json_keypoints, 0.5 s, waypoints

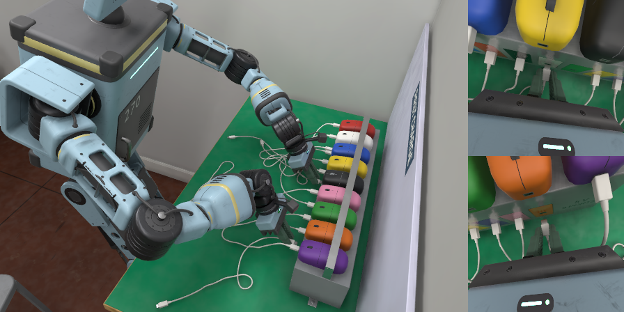R 574 -160 53, 54 -8 -84, -14 -99 1, 14. L 626 99 52, 57 -7 -82, -14 -99 -1, 14. Base. Camera 555 -798 917, -16 72 -67, 97 24 3
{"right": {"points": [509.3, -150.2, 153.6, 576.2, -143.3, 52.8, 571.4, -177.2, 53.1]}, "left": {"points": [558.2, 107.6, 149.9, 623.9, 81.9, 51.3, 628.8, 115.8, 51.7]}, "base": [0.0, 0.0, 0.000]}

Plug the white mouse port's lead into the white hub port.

{"right": {"points": [509.2, -150.2, 153.6, 575.3, -150.3, 52.9, 572.4, -170.3, 53.1]}, "left": {"points": [576.3, 105.0, 150.1, 643.0, 86.3, 51.6, 645.8, 106.1, 51.8]}}
